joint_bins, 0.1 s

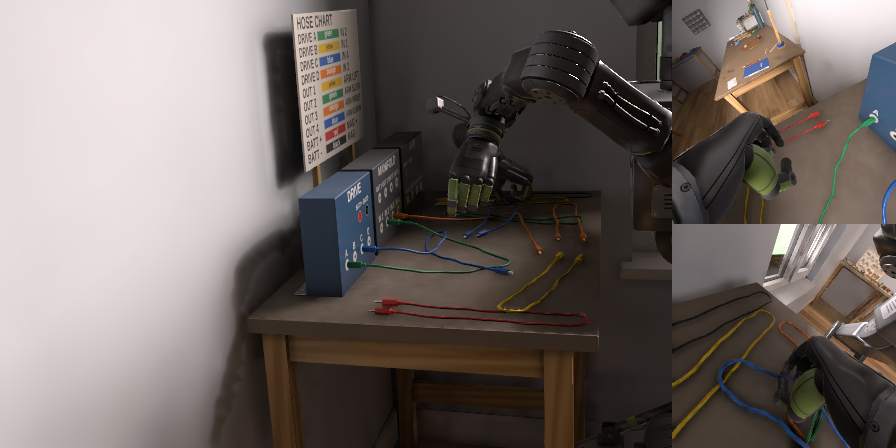R joints 111 40 -124 105 -61 102 45, 354 -269 16, 4 -19 -98, -97 -26 1, 0, tips 19 37 106, 19 51 108, 7 43 65, -10 40 58, -21 40 53. L joints 137 45 -125 126 -88 104 -17, 399 283 137, 24 0 -97, 1 -100 0, 9, tips 18 -30 107, 18 -64 108, 7 -43 74, -10 -40 66, -21 -39 59. Torso joints 256. Base. Camera 142 1651 504, 32 -91 -26, -95 -31 -7

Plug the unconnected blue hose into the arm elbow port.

130 127 126 132 125 127 123 0 128 128 128 128 128 128 128 129 127 128 129 127 128 128 128 128 128 128 128 128 128 128 24 128 128 128 128 128 128 128 128 128 128 128 128 128 128 128 128 128 128 128
